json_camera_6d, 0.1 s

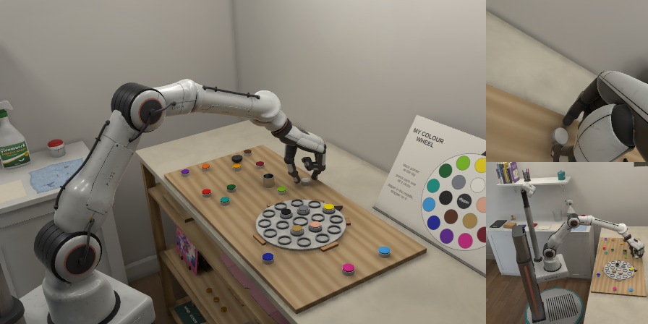R 198 45 1609, 7 90 44, 96 -18 22, 19, tips 21 38 176, 21 96 178, 9 62 105, -14 57 94, -31 56 85. Base. Camera 805, -7 -90 -44
{"arm": {"position": [0.198, 0.045, 1.609], "rotation": [-0.275, -0.405, 0.872, 0.959, -0.183, 0.218], "gripper": 0.019, "thumb": [0.021, 0.038, 0.176], "index": [0.021, 0.096, 0.178], "middle": [0.009, 0.062, 0.105], "ring": [-0.014, 0.057, 0.094], "little": [-0.031, 0.056, 0.085]}, "base": [0.000, 0.000, 0.000]}

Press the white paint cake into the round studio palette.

{"arm": {"position": [0.199, 0.049, 1.611], "rotation": [-0.275, -0.405, 0.872, 0.959, -0.185, 0.217], "gripper": 0.012, "thumb": [0.021, 0.040, 0.176], "index": [0.021, 0.094, 0.178], "middle": [0.009, 0.062, 0.104], "ring": [-0.014, 0.057, 0.093], "little": [-0.030, 0.056, 0.084]}, "base": [0.000, 0.000, 0.000]}
